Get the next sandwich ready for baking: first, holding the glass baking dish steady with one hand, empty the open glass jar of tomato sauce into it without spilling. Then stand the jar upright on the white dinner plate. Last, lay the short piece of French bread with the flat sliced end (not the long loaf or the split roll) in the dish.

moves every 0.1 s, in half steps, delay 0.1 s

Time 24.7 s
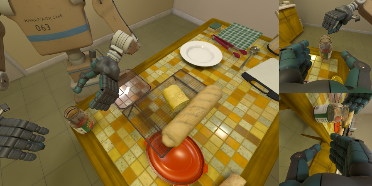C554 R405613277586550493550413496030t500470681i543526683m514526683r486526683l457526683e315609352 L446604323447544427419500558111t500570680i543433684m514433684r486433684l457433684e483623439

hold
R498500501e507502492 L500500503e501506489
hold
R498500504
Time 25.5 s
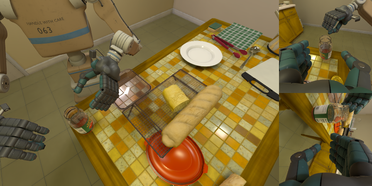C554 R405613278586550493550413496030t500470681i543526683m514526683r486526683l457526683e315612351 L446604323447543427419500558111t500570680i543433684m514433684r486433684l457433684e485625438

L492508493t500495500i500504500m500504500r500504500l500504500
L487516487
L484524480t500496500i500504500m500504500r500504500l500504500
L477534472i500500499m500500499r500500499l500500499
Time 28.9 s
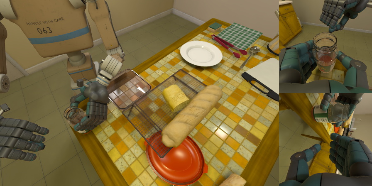C554 R405614277586550493550413496030t500470681i543526683m514526683r486526683l457526683e315612351 L433622305447544427419500559067t500548680i543456684m514456684r486456684l457456684e456634425

L503476500
L504460502
L505448506498502501500
L511438514498504501500
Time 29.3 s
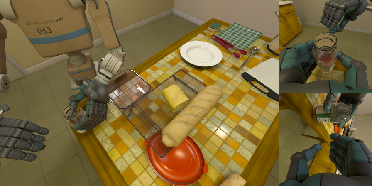C554 R405614277586550493550413496030t500470681i543526683m514526683r486526683l457526683e315612351 L434618305448544427419500558067t500548680i543455684m514455684r486455684l457455684e459632423

R504498505500498500500 L520442528498506501500
R510498510500494500500 L528450544496510501500
R524498517500490500500 L536464564496514501500
R540498527500484500500 L543476581493518501500
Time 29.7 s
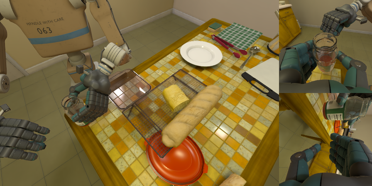C554 R406614278587550495550413497030t500470681i543526683m514526683r486526683l457526683e316612351 L438607310444543429422500562067t500548680i543455684m514455684r486455684l457455684e471628424

R556500537500478500500 L547484593496520501500
R569504550500472500500 L549486599496520501500
R577504556500468500500 L546486602497520500500
R579504560501466502500 L543490601500518500500
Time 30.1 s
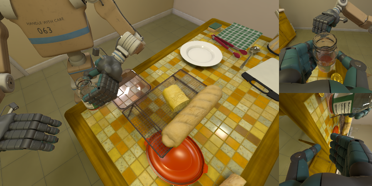C554 R417615286586549509549413505030t500470681i543526683m514526683r486526683l457526683e326610350 L447603329435540436431502572067t500548680i543456684m514456684r486455684l457455684e493619443

R580502561501466502500 L539492599503516500500
R580502564500468500500 L536496599504514499500
R577502566500468500500 L529500590503512497500
R575500568500468500500 L523502574503510497500
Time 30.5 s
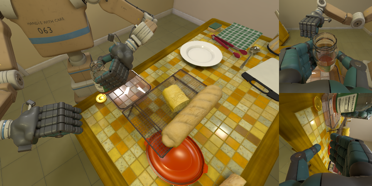C554 R435616299581550531547413516030t500470681i543526683m514526683r486526683l457526683e342605349 L456603350428542445440502580067t500548680i543456684m514456684r486455684l457455684e511598467

R573498567500470500500 L516502551504508499500
R571500569500470500500 L509502534
R562500563497474500500 L502500519
R548498556497478500500
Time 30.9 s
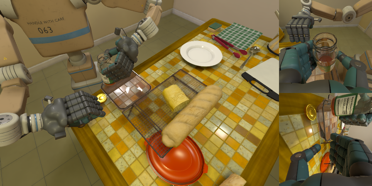C554 R452617314572549549541413527030t500470681i543526683m514526683r486526683l457526683e358597349 L460604362426544449444500583067t500548680i543455684m514455684r486455684l457455684e517582478

R532496543498486501500 L497494505502502499500
R518494529500492500500 L498494504
R507496518499496498500
hold
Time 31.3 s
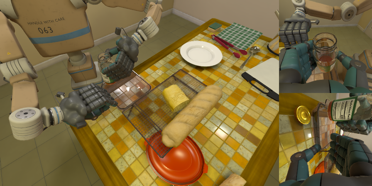C554 R460617323565550557538414533030t500470681i543526683m514526683r486526683l457526683e366592351 L460604363425544450445500583067t500548680i543455684m514455684r486455684l457455684e517581479

R497496505500500500500
hold
hold
R497498505
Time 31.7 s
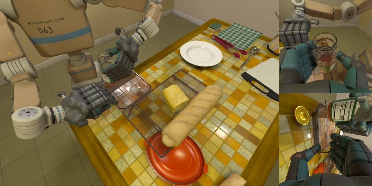C554 R461617324565550557538414533030t500470681i543526683m514526683r486526683l457526683e366592351 L460604363425544450445500583067t500548680i543455684m514455684r486455684l457455684e517581479

R498502507500498500500
R498508510
R500512513500498500500
R501518517500498500500
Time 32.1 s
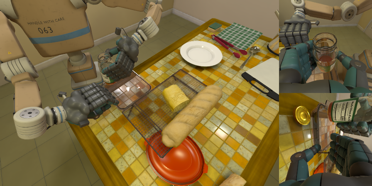C554 R461619325564550558537414534030t500470681i543526683m514526683r486526683l457526683e367592351 L460604363425544450445500583067t500548680i543455684m514455684r486455684l457455684e517581478

R502522519500496500500
R502526519500496500500
R504524520499496498500
R501520520
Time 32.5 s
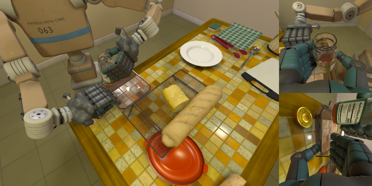C554 R462624328563550560537413534030t500470681i543526683m514526683r486526683l457526683e368593353 L460604363425544450445500583067t500548680i543455684m514455684r486455684l457455684e517581478

R500514516500498500500
R498508510
R496502508
hold
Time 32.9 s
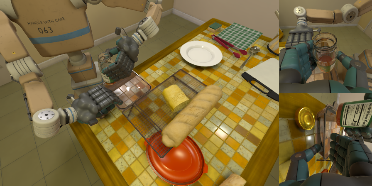C554 R463628330562550561536413535030t500470681i543526683m514526683r486526683l457526683e369594354 L460604363425544450445500583067t500548680i543455684m514455684r486455684l457455684e517581478

R497496505
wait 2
Rt500503500i500498500m500498500r500498500l500498500
Rt500505500i500496500m500496500r500496500l500496500
Rt500505500i500496500m500496500r500496500l500496500
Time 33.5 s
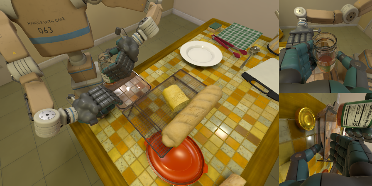C554 R464629331562550561536413535030t500470681i543526683m514526683r486526683l457526683e369595355 L460604363425544450445500583067t500548680i543455684m514455684r486455684l457455684e517581478

Rt500505500i500496500m500496500r500496500l500496500
Rt500505500i500496500m500496500r500496500l500496500
Rt500505500i500496500m500496500r500496500l500496500
Rt500505500i500496500m500496500r500496500l500496500
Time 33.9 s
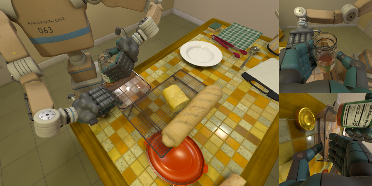C554 R464629331562550561536413535020t500475680i543521683m514521683r486521683l457521683e369595355 L460604363425544450445500583067t500548680i543455684m514455684r486455684l457455684e517581478

Rt500500499i500496500m500496500r500496500l500496500
Rt500499499i500496500m500496500r500496500l500496500
Ri500496500m500496500r500496500l500496500
Ri500496500m500496500r500496500l500496500
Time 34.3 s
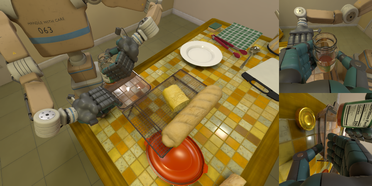C554 R463629331562550561536413535014t500476680i543516683m514516683r486516683l457516683e369595355 L460604363425544450445500583067t500548680i543455684m514455684r486455684l457455684e517581478

Ri500496500m500496500r500496500l500496500
Ri500496500m500496500r500496500l500496500
Ri500496500m500496500r500496500l500496500
Rt500499500i500501500m500496500r500496500l500496500
Rt500501500i500500499m500500499r500500499l500500499
